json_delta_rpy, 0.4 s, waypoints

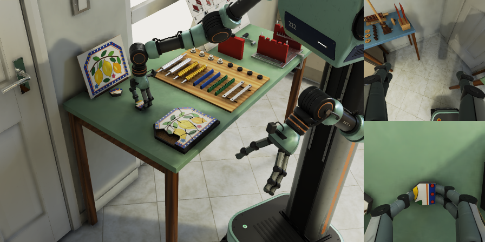R 476 -511 22, 0 0 -100, -28 96 0, 38, tips 0 -28 146, 12 28 147, -12 28 147. L 470 249 299, 71 1 -70, -6 -100 -8, 126, tips 0 75 145, 12 -74 147, -12 -74 147. Base. Camera 1039 883 1130, -37 -68 -63, -88 47 2

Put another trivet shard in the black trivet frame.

{"right": {"position": {"x": -0.9, "y": 23.8, "z": 31.4}, "rotation": {"roll": 0.0, "pitch": 0.0, "yaw": -2.9}, "grip": 0.19, "thumb": {"thumb_x": 0.0, "thumb_y": 10.9, "thumb_z": -3.0}, "index": {"index_x": 0.0, "index_y": -8.5, "index_z": -1.9}, "middle": {"middle_x": 0.0, "middle_y": -9.4, "middle_z": -2.0}}, "left": {"position": {"x": 0.0, "y": 0.1, "z": 0.0}}, "base": {"forward": 0.0, "left": -0.1, "turn_left": 0.0}}
